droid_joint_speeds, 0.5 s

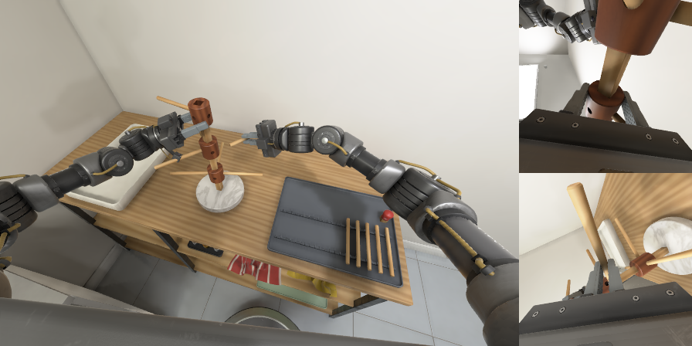R joints 61 13 -66 76 -31 -8 158, 666 100 259, 40 83 -39, -32 -27 -91, 11. L joints 51 53 -69 89 14 44 -105, 608 215 374, 31 -91 27, 94 33 0, 57. Torso joints 856. Base. Camera 126 7 727, 64 6 -77, 9 -100 0

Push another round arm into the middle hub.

[-0.06, -0.08, 0.08, 0.02, -0.01, -0.10, -0.05, 1.00, 0.00, 0.00, 0.00, 0.00, 0.00, 0.00, 0.00, 0.57, -0.002, 0.000, 0.000, 0.000]
